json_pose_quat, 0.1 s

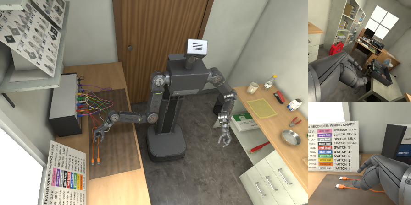R 326 -656 134, 68 -12 -73, -17 -99 0, 13, tips 12 22 104, 13 58 105, 5 36 62, -8 34 56, -18 33 50. L 501 181 202, 56 -74 -37, -76 -64 11, 13, tips 13 -21 104, 13 -57 105, 5 -36 63, -8 -34 55, -18 -33 50. Base. Camera 973 -463 1282, -63 17 -76, 17 98 8
{"right": {"position": [0.326, -0.656, 0.134], "rotation": [0.034, 0.926, -0.079, 0.369], "gripper": 0.013, "thumb": [0.012, 0.022, 0.104], "index": [0.013, 0.058, 0.105], "middle": [0.005, 0.036, 0.062], "ring": [-0.008, 0.034, 0.056], "little": [-0.018, 0.033, 0.050]}, "left": {"position": [0.501, 0.181, 0.202], "rotation": [0.278, 0.764, -0.322, 0.485], "gripper": 0.013, "thumb": [0.013, -0.021, 0.104], "index": [0.013, -0.057, 0.105], "middle": [0.005, -0.036, 0.063], "ring": [-0.008, -0.034, 0.055], "little": [-0.018, -0.033, 0.050]}, "base": [0.000, 0.000, 0.000]}

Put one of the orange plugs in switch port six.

{"right": {"position": [0.340, -0.659, 0.079], "rotation": [0.000, 0.928, -0.003, 0.373]}, "left": {"middle": [0.005, -0.037, 0.062], "little": [-0.018, -0.033, 0.049]}}
